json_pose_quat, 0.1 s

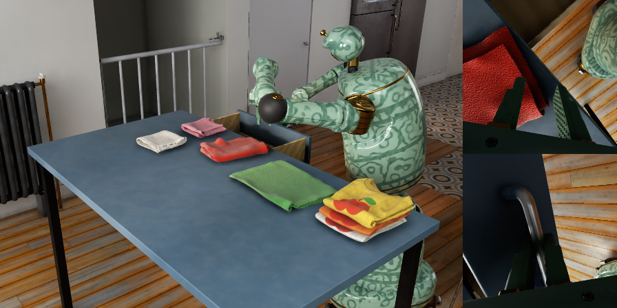R 491 -300 705, 41 58 -71, -41 -57 -71, 12. L 480 114 902, 0 -11 -99, -100 1 0, 34. Base. Camera 167 1906 1553, 22 -89 -40, -97 -24 0
{"right": {"position": [0.491, -0.300, 0.705], "rotation": [0.365, -0.880, 0.282, -0.114], "gripper": 0.012}, "left": {"position": [0.480, 0.114, 0.902], "rotation": [0.038, 0.704, -0.708, 0.039], "gripper": 0.034}, "base": [0.000, 0.000, 0.000]}

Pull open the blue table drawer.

{"right": {"position": [0.488, -0.307, 0.704], "rotation": [0.362, -0.880, 0.286, -0.114], "gripper": 0.008}, "left": {"position": [0.480, 0.114, 0.903]}}
